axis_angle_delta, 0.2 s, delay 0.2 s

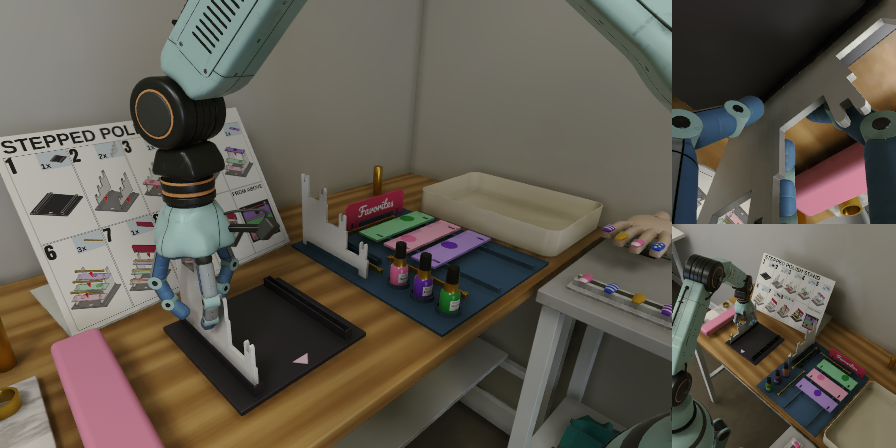R 430 279 72, -1 2 -100, -46 89 3, 34, tips 0 -25 146, 21 13 147, -22 13 147. Base. Camera -47 385 393, 77 -50 -40, -54 -84 1

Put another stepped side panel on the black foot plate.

position: 0.0 0.0 4.1; gripper: 3.5; thumb: 0.0 0.0 0.0; index: 0.0 0.0 0.0; middle: 0.0 0.0 0.0
